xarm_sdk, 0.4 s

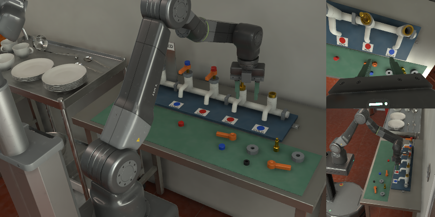R 633 -125 135, 0 0 -100, 32 -95 0, 52. Base. Camera -482 -611 894, 66 51 -55, 56 -82 -9
arm.set_servo_cartesian([632.9, -124.8, 135.0, -179.8, -0.1, 18.6])
arm.set_gripper_position(399)
base.move(0.0, 0.0, 0.0)

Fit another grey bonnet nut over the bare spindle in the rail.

arm.set_servo_cartesian([558.1, -171.7, 93.8, -179.8, -0.1, 33.4])
base.move(0.1, 0.0, 0.0)
